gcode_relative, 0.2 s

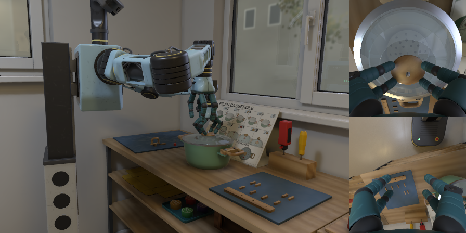R 355 -279 289, 0 0 -100, 0 100 0, 65, tips 19 -41 131, 19 40 131, -19 40 131, -19 -40 131. L 542 18 145, 0 0 -100, 98 18 0, 44, tips 19 31 115, 19 -30 114, -19 -29 114, -19 30 115. Base. Camera -91 -1147 446, 37 92 -16, 93 -37 1

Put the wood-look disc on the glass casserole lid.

T2 G91 G1 X0.0 Y0.0 Z0.0 A0.0 B0.0 C0.0 S51.7
T2 M100 (thumb) 0.0 5.7 4.1
T2 M100 (index) 0.0 -7.0 4.5
T2 M100 (middle) 0.0 -6.5 4.5
T2 M100 (ring) 0.0 6.7 4.6
